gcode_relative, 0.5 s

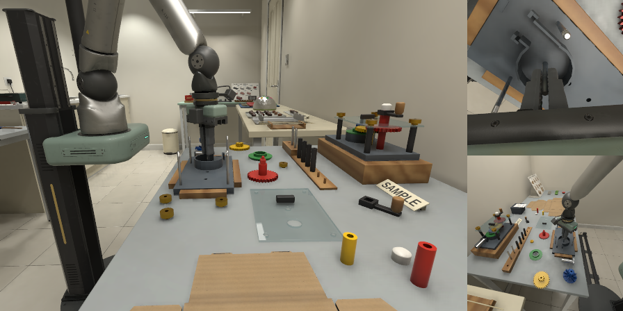R 404 -212 862, 0 0 -100, 71 -71 0, 7. Base. Camera 441 -856 1029, 5 96 -28, 100 -5 -1

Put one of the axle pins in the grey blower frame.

G91 G1 X-0.1 Y-0.2 Z-2.9 A0.0 B0.0 C0.0 S17.8
